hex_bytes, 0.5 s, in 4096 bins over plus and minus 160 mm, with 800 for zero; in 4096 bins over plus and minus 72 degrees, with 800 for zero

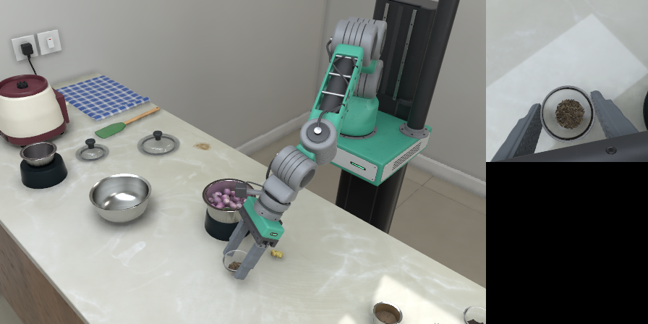R 4 765 736, -45 88 -17, -36 0 93, 64. Camera 1655, 2 56 83, 100 -3 0

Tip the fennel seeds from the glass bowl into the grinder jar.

9848745337EC84F91A745
